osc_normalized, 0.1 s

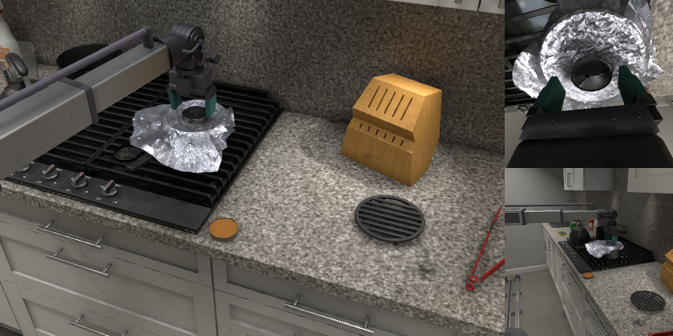R 864 -147 155, 0 0 -100, 0 -100 0, 88. Base. Camera -204 -762 871, 74 31 -60, 38 -92 -1

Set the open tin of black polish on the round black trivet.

[0.000, 0.000, -0.010, 0.000, 0.000, 0.000, -0.87, 0.000, 0.000, 0.000]
